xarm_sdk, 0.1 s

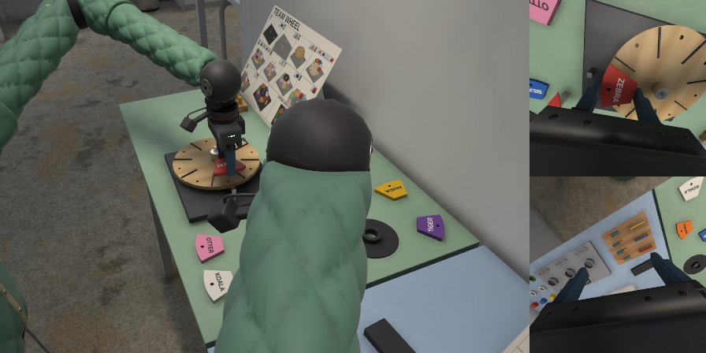R 598 -267 287, 0 0 -100, 11 99 0, 110. L 611 309 89, 0 0 -100, -11 99 0, 56. Base. Camera 474 -559 706, 20 77 -60, 97 -26 -1
right.set_servo_cartesian([598.0, -266.6, 287.0, 180.0, -0.1, 173.6])
right.set_gripper_position(850)
left.set_servo_cartesian([611.5, 308.7, 89.4, 179.9, 0.2, -173.9])
left.set_gripper_position(436)
base.move(0.0, 0.0, 0.0)

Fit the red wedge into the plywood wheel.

right.set_servo_cartesian([598.3, -266.2, 286.8, 180.0, -0.1, 173.6])
left.set_servo_cartesian([608.4, 308.8, 85.3, 180.0, 0.0, -173.9])
left.set_gripper_position(360)
base.move(-0.1, 0.0, 0.0)
